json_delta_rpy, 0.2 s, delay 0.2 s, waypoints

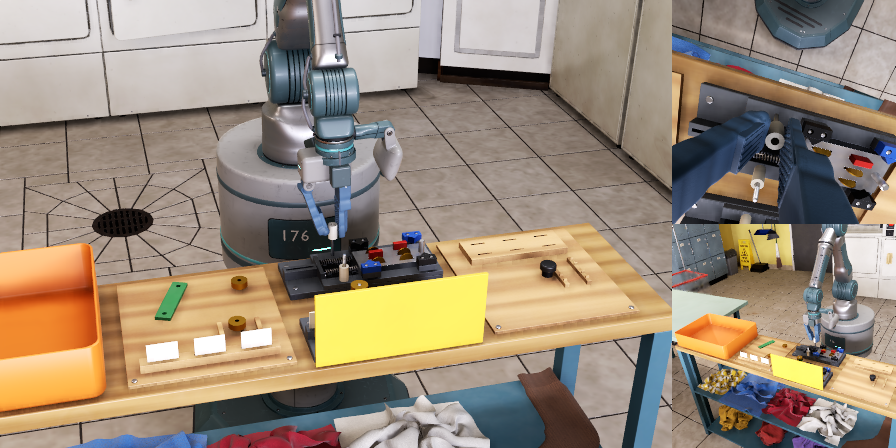R 410 39 873, 0 3 -100, -14 99 3, 15. Base. Camera 1927 -116 1725, -87 9 -48, 10 99 0

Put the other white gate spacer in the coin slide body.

{"arm": {"position": {"x": 0.1, "y": -0.1, "z": -5.8}, "rotation": {"roll": 0.0, "pitch": 0.0, "yaw": -0.4}, "grip": 0.11}, "base": {"forward": -0.3, "left": 0.8, "turn_left": 0.0}}
